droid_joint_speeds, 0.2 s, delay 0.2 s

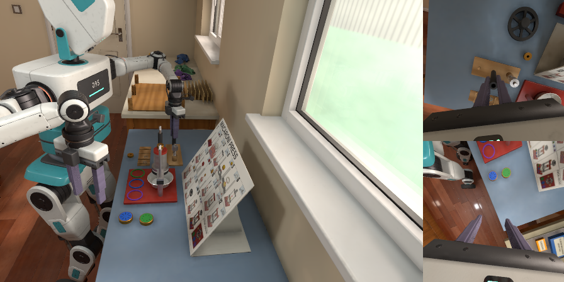R joints 107 84 -86 120 -78 107 -42, 340 -390 268, 0 0 -100, 98 -19 0, 68. L joints 92 64 -101 121 -94 82 102, 379 271 120, 0 0 -100, 70 -72 0, 18. Torso joints 376. Base. Camera 728 -897 786, -11 86 -49, 98 18 9

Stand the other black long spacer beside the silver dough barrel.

[0.00, 0.00, 0.00, 0.00, 0.01, 0.01, 0.01, 0.47, 0.42, -0.46, 0.18, -0.24, 0.48, 0.30, 0.24, 1.00, -0.002, 0.000, 0.000, 0.00]
